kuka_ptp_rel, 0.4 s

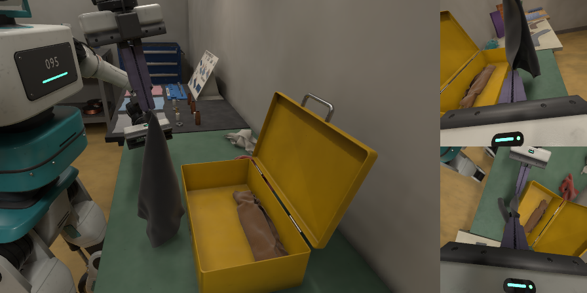R joints 142 33 -109 110 126 -84 128, 384 -112 350, 16 3 -99, 85 51 15, 2. L joints 43 49 -75 133 21 -30 -151, 389 -43 147, 44 -82 -36, -90 -44 -9, 2. Torso joints 363. Base. Camera 521 -599 511, 2 89 -46, 100 -1 3

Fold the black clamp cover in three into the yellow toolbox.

R: PTP_REL {A1 -0.96, A2 7.91, A3 -0.72, A4 2.64, A5 -4.13, A6 -1.63, A7 -15.75}
R: GRIP(0.3)
L: PTP_REL {A1 18.76, A2 -4.70, A3 -4.50, A4 0.52, A5 20.80, A6 -15.34, A7 -4.19}
L: GRIP(0.0)
